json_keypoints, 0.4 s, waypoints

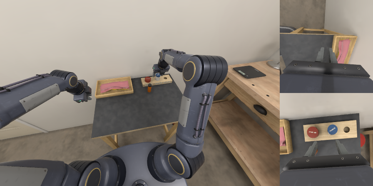R 618 -262 127, 35 1 -94, 2 -100 0, 62. L 449 234 160, 34 0 -94, 94 1 34, 16. Base. Head -10 50. Camera 49 -13 618, 63 -11 -77, -17 -98 0
{"right": {"points": [576.1, -263.3, 239.6, 617.1, -221.5, 127.1, 618.5, -303.5, 127.0]}, "left": {"points": [408.3, 233.3, 273.1, 466.2, 234.1, 166.4, 432.7, 233.6, 154.2]}, "base": [0.0, 0.0, 0.000], "head": [-0.174, 0.873]}

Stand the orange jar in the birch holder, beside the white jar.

{"right": {"points": [484.7, -188.0, 232.1, 524.7, -146.2, 119.3, 526.2, -228.2, 119.3]}, "left": {"points": [408.1, 233.6, 273.1, 466.1, 234.3, 166.6, 432.6, 233.8, 154.3]}, "head": [-0.171, 0.873]}
